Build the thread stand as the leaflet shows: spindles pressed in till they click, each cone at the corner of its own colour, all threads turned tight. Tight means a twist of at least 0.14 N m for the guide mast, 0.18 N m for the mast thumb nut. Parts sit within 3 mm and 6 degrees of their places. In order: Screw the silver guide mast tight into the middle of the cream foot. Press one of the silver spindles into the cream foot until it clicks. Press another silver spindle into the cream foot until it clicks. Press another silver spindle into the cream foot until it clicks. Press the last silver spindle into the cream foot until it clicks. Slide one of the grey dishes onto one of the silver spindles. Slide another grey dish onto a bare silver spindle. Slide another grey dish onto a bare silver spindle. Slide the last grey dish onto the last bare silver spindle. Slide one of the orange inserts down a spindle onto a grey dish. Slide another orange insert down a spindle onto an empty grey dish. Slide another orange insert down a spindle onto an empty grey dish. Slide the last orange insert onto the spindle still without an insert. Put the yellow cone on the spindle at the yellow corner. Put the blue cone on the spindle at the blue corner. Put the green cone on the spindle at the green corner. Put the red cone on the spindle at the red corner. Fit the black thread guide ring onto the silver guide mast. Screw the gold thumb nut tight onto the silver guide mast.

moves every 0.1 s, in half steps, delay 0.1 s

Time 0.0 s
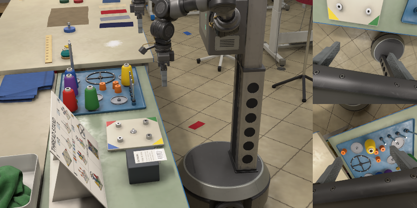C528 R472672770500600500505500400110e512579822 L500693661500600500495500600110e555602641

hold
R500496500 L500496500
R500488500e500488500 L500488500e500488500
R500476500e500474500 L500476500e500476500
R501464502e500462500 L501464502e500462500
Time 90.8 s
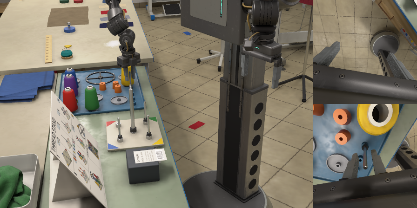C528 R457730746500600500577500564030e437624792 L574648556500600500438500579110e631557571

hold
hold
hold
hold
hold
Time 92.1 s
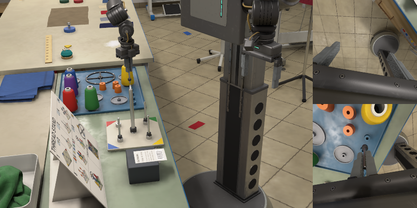C528 R457717741500600500577500564007e436618792 L575648556500600500438500579110e631557571

R486468412e458480398
R485478397e457482383
R485484386e465488376
R487490381e475492373
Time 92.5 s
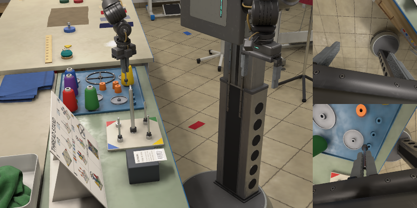C528 R454711723500600500577499564007e428615773 L574648556500600500438500579110e631557571

R487494381e485496377
R490500382498500501500e494500382
R493504385e500502391
R493508385
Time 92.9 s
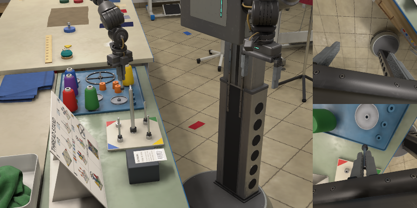C528 R451710698500600500577500564007e425614748 L574648556500600500438500579110e631557571

R494510382
R494516382
R496522386
R495530395
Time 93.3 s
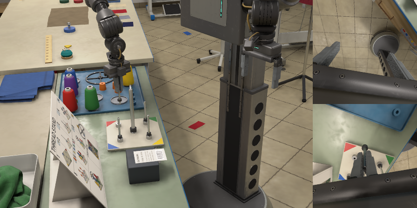C528 R450713674500600500577500564007e427616726 L574648556500600500438500579110e631557571

R497536408
R495536430
R495534454e523518453
R497520477
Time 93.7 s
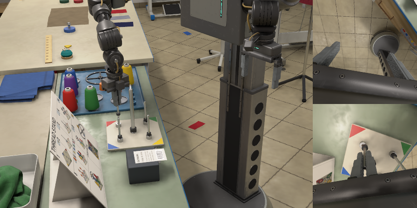C528 R450719658500600500577499564007e434621708 L574648556500600500438500579110e631557571

R498508495
hold
R499500503
hold
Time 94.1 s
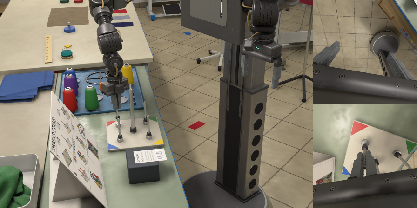C528 R449722655500600500577500564007e435622705 L574648556500600500438500579110e631557571

R500502500
R499504503
R499508503
R499510503
R501512502
